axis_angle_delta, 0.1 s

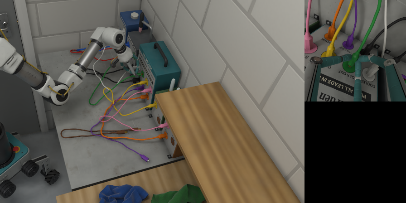R 629 -485 140, 36 -29 -89, 62 79 0, 9, tips 0 -14 200, 7 8 200, 1 8 198. Base. Camera -438 -1157 1372, 59 30 -75, 58 -81 13

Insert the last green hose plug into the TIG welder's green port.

position: 0.3 -0.2 0.1; rotation: -0.09 -0.95 0.29 0.1; gripper: 5.3; thumb: 0.0 3.8 -1.7; index: -3.9 -2.7 -2.5; middle: 3.4 -2.8 -2.3
base: 0.0 0.0 0.0
